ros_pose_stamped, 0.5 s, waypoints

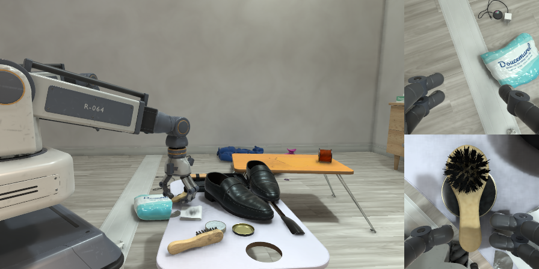R 486 -213 271, 0 -1 -100, 17 -99 1, 36, tips 0 -27 129, 12 27 130, -12 26 131. L 575 388 457, 39 17 -91, 38 -92 -1, 64, tips 0 41 145, 12 -40 147, -12 -40 146. Camera -79 -808 608, 75 65 -14, 66 -76 0
right_pose: {position: {x: 0.4855, y: -0.2134, z: 0.2707}, orientation: {x: 0.996, y: 0.086, z: -0.001, w: 0.004}}
right_gripper: {position: 0.0363}
right_thumb: {thumb_x: 0.0000, thumb_y: -0.0273, thumb_z: 0.1292}
right_index: {index_x: 0.0115, index_y: 0.0265, index_z: 0.1302}
right_middle: {middle_x: -0.0115, middle_y: 0.0257, middle_z: 0.1309}
left_pose: {position: {x: 0.5747, y: 0.3877, z: 0.4568}, orientation: {x: -0.958, y: -0.189, z: -0.212, w: 0.045}}
left_gripper: {position: 0.0635}
left_thumb: {thumb_x: 0.0000, thumb_y: 0.0408, thumb_z: 0.1453}
left_index: {index_x: 0.0115, index_y: -0.0401, index_z: 0.1466}
left_middle: {middle_x: -0.0115, middle_y: -0.0395, middle_z: 0.1464}

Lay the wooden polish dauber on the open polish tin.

right_pose: {position: {x: 0.4828, y: -0.2141, z: 0.3256}, orientation: {x: 0.996, y: 0.086, z: -0.001, w: 0.004}}
right_gripper: {position: 0.0367}
right_thumb: {thumb_x: 0.0000, thumb_y: -0.0272, thumb_z: 0.1293}
right_index: {index_x: 0.0115, index_y: 0.0272, index_z: 0.1301}
right_middle: {middle_x: -0.0115, middle_y: 0.0258, middle_z: 0.1308}
left_gripper: {position: 0.0642}
left_thumb: {thumb_x: 0.0000, thumb_y: 0.0415, thumb_z: 0.1453}
left_index: {index_x: 0.0115, index_y: -0.0406, index_z: 0.1466}
left_middle: {middle_x: -0.0115, middle_y: -0.0403, middle_z: 0.1465}
